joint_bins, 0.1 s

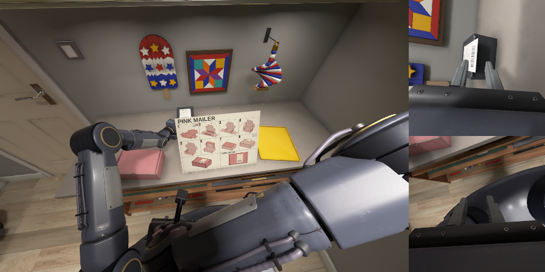R joints -104 15 -12 128 -25 57 126, 140 44 211, 42 6 -91, -31 -93 -21, 35. L joints -12 66 0 83 -37 -32 -76, 682 -76 89, 72 -63 -31, -35 7 -94, 30. Torso joints 491. Base. Head -18 50. Camera 45 -24 701, 61 -20 -77, -31 -95 0

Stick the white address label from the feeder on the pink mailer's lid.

128 128 128 128 128 128 128 81 128 135 130 117 124 133 132 42 128 128 128 128 128 128
